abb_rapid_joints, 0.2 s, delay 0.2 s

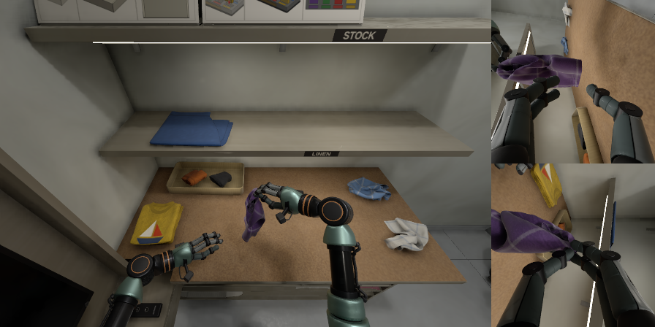R joints 2 -4 119 49 -76 -48, 523 -47 1132, 53 76 -37, 21 30 93, 0, tips 0 -7 146, 12 4 146, -12 2 147. L joints -15 13 98 89 -59 -90, 434 106 961, 45 -85 -26, -12 23 -97, 40, tips 0 29 145, 12 -28 147, -12 -28 146. Torso joints 850. Base. Head 0 42. Camera 136 1 1619, 74 0 -67, 0 -100 0
T_ROB_R: MoveAbsJ [2.0,-3.9,119.4,48.8,-76.2,-47.7], vmax, fine, tool0;
T_ROB_R: g_MoveTo 0.0;
T_ROB_R: Set_thumb [0.0,-7.3,145.7];
T_ROB_R: Set_index [11.5,3.9,146.4];
T_ROB_R: Set_middle [-11.5,2.0,147.3];
T_ROB_L: MoveAbsJ [-15.3,12.9,98.4,89.3,-59.3,-89.6], vmax, fine, tool0;
T_ROB_L: g_MoveTo 40.1;
T_ROB_L: Set_thumb [0.0,29.0,145.5];
T_ROB_L: Set_index [11.5,-28.0,147.0];
T_ROB_L: Set_middle [-11.5,-28.2,146.5];
Set_torso [850.5];
Set_base [0.0,0.0,0.0];
Set_head [0.1,42.1];

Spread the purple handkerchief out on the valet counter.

T_ROB_R: Set_thumb [0.0,18.7,130.3];
T_ROB_R: Set_index [11.5,-15.2,136.1];
T_ROB_R: Set_middle [-11.5,-18.9,135.2];
T_ROB_L: g_MoveTo 40.2;
T_ROB_L: Set_thumb [0.0,29.1,145.4];
T_ROB_L: Set_index [11.5,-28.1,146.9];
T_ROB_L: Set_middle [-11.5,-28.3,146.4];
Set_base [0.1,-0.2,0.0];
